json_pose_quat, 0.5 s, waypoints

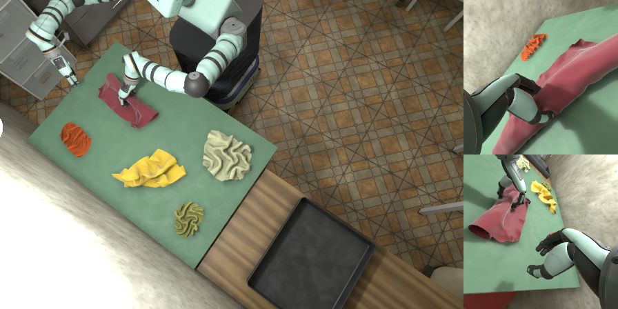R 667 -234 97, 0 0 -100, 50 87 0, 31, tips 12 18 104, 18 61 105, 3 61 105. L 597 -30 20, 0 0 -100, -100 7 0, 31, tips 13 -17 104, 18 -61 106, 3 -62 105. Base. Camera 797 667 1245, -20 -15 -97, -57 82 -1
{"right": {"position": [0.667, -0.234, 0.097], "rotation": [0.001, 0.259, 0.966, 0.002], "gripper": 0.031, "thumb": [0.012, 0.018, 0.104], "index": [0.018, 0.061, 0.105], "middle": [0.003, 0.061, 0.105]}, "left": {"position": [0.597, -0.030, 0.020], "rotation": [0.000, -0.684, 0.730, 0.000], "gripper": 0.031, "thumb": [0.013, -0.017, 0.104], "index": [0.018, -0.061, 0.106], "middle": [0.003, -0.062, 0.105]}, "base": [0.000, 0.000, 0.000]}

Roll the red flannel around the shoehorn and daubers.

{"right": {"thumb": [0.013, 0.018, 0.105], "index": [0.018, 0.061, 0.106]}, "left": {"position": [0.598, -0.030, 0.039], "gripper": 0.018, "thumb": [0.013, -0.026, 0.103], "index": [0.017, -0.055, 0.104], "middle": [0.003, -0.058, 0.104]}}
